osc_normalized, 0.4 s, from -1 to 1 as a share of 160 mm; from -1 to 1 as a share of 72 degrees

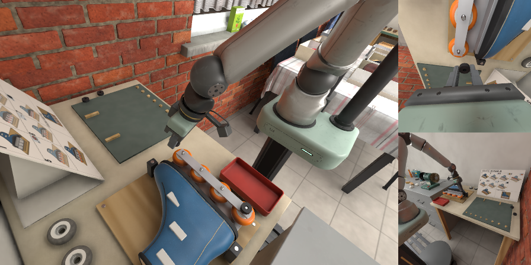R 502 -161 135, 8 -27 -96, 96 27 0, 26. Base. Camera 761 102 526, -59 -43 -69, -69 71 14

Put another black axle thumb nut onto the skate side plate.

[-0.067, 0.594, -0.019, -0.002, -0.002, -0.009, 1.00, 0.000, 0.000, 0.000]
